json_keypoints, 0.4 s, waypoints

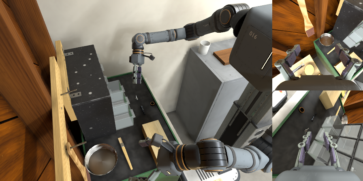R 499 -320 136, 26 63 -73, 64 45 62, 40. L 678 192 319, 68 -43 -59, -55 -84 -2, 106. Camera 750 421 894, -21 -65 -73, -95 32 -1
{"right": {"points": [467.7, -396.1, 223.3, 480.0, -333.7, 117.2, 518.3, -306.3, 154.8]}, "left": {"points": [595.4, 244.0, 389.8, 643.1, 139.5, 317.7, 712.1, 244.9, 320.8]}}

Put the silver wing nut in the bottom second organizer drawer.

{"right": {"points": [469.4, -401.3, 150.7, 470.9, -308.0, 69.4, 529.6, -321.3, 78.0]}, "left": {"points": [595.4, 243.4, 389.2, 643.2, 138.9, 317.3, 712.2, 244.2, 320.4]}}
